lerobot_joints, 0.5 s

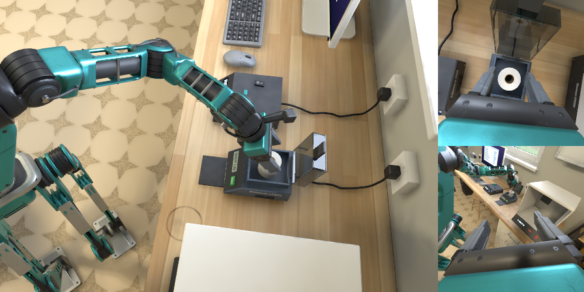R joints 35 38 -2 128 -69 81 -46, 340 -104 371, 5 95 -29, 91 8 41, 94. L joints -9 63 24 101 -136 86 43, 401 600 146, 34 37 -87, 73 -68 0, 64. Torso joints 166. Camera 632 230 954, -36 30 -88, 61 79 2
{"right_j1.pos": 34.9, "right_j2.pos": 38.1, "right_j3.pos": -1.9, "right_j4.pos": 128.5, "right_j5.pos": -69.0, "right_j6.pos": 80.7, "right_j7.pos": -46.3, "right_grip.pos": 100, "left_j1.pos": -8.5, "left_j2.pos": 63.2, "left_j3.pos": 24.4, "left_j4.pos": 100.8, "left_j5.pos": -135.9, "left_j6.pos": 86.5, "left_j7.pos": 43.3, "left_grip.pos": 68, "t1.pos": 166.1}

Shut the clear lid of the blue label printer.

{"right_j1.pos": 34.9, "right_j2.pos": 38.1, "right_j3.pos": -1.9, "right_j4.pos": 128.5, "right_j5.pos": -69.0, "right_j6.pos": 80.7, "right_j7.pos": -46.3, "right_grip.pos": 100, "left_j1.pos": 18.6, "left_j2.pos": 76.9, "left_j3.pos": 1.7, "left_j4.pos": 86.1, "left_j5.pos": -124.2, "left_j6.pos": 86.3, "left_j7.pos": 38.6, "left_grip.pos": 68, "t1.pos": 166.1}
